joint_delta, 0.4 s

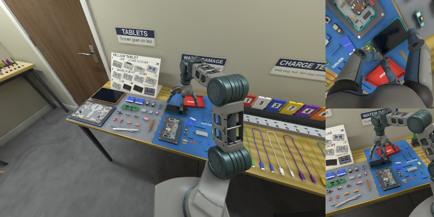R joints 35 -49 25 82 -1 73 28, 608 12 80, -1 0 -100, 98 -21 -1, 12, tips 0 -16 156, 98 0 156, 0 15 157, -97 0 156. Torso joints 461. Base. Camera 21 161 633, 70 -2 -72, -3 -100 0

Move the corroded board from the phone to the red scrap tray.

R432640673257520566376488t500509495i500500500m500485492r500500499 B500500500
